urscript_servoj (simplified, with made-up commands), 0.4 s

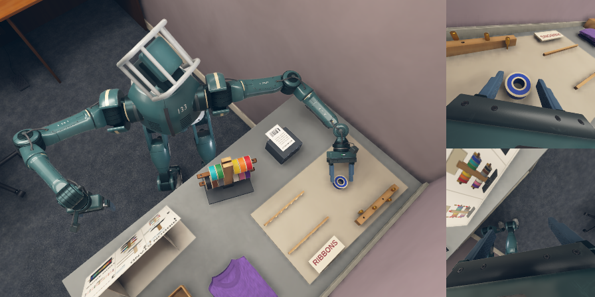R joints 126 61 -110 101 -71 98 -141, 432 -318 162, 0 0 -100, 0 -100 0, 110. L joints 124 99 -131 68 -37 40 -68, 457 675 49, 87 -12 -48, -14 -99 0, 69. Torso joints 351. Base. Camera 765 116 1274, -41 6 -91, 18 98 -1
right: servoj([2.2062, 1.0566, -1.9283, 1.7662, -1.2351, 1.7123, -2.4627])
right: rq_move(0)
left: servoj([2.1631, 1.7335, -2.2845, 1.1856, -0.6475, 0.7040, -1.1851])
left: rq_move(95)
set_torso([0.351])
set_base([0.000, 0.000, 0.0000])

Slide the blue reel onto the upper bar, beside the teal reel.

left: servoj([2.0719, 1.6969, -2.3150, 1.1591, -0.4673, 0.6610, -1.3198])
